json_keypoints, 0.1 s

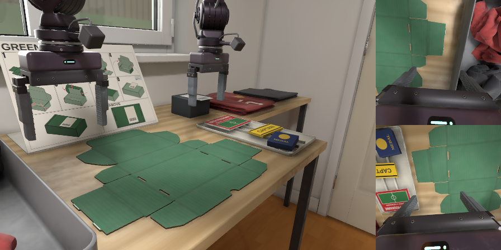R 510 -192 137, 0 0 -100, 0 100 0, 110. L 511 181 137, 0 0 -100, 1 100 0, 110. Base. Camera 78 354 276, 64 -70 -30, -73 -68 4
{"right": {"points": [509.6, -191.7, 257.4, 509.3, -256.6, 137.3, 509.8, -126.6, 137.4]}, "left": {"points": [511.1, 180.4, 257.1, 511.8, 245.6, 137.2, 511.1, 115.6, 137.0]}, "base": [0.0, 0.0, 0.000]}

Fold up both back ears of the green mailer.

{"right": {"points": [513.3, -200.6, 236.3, 513.2, -245.4, 116.3, 513.5, -155.4, 116.4]}, "left": {"points": [514.3, 172.3, 235.9, 514.8, 217.7, 116.1, 514.3, 127.7, 115.8]}, "base": [0.1, -0.3, 0.000]}
